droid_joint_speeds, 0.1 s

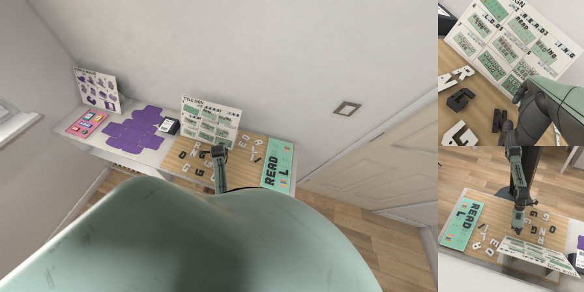R joints -46 1 98 -11 -64 19, 448 355 70, -1 0 -100, 88 47 0, 26, tips 22 25 129, 22 88 131, 8 53 90, -13 48 80. Torso joints 792. Base. Head 41 58. Camera 82 45 937, 40 34 -85, 65 -76 0

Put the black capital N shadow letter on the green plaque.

[-0.31, 0.13, -0.16, -0.76, -0.41, 1.33, 0.77, 0.000, 0.000, 0.000, 0.000, 0.000, 0.000, 0.000, 0.000, 0.000, 0.000, 0.000, 0.000, 0.000, 0.000, 0.000, 0.00, 0.00, 0.00]
